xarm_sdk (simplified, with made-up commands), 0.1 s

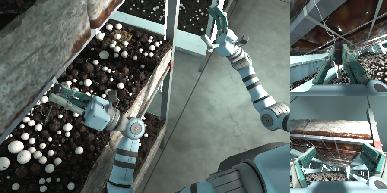R 575 13 1427, 32 59 74, 76 -63 16, 120. L 387 552 1469, 38 76 53, 92 -27 -27, 20. Camera -166 501 2116, 58 -20 -79, -33 -94 0
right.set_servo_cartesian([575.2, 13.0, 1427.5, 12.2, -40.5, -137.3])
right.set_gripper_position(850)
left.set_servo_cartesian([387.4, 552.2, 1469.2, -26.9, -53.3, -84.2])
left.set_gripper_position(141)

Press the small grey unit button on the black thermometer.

right.set_servo_cartesian([575.6, 12.9, 1427.4, 12.1, -40.5, -137.3])
left.set_servo_cartesian([385.2, 561.7, 1452.5, -27.1, -53.6, -83.9])
left.set_gripper_position(87)
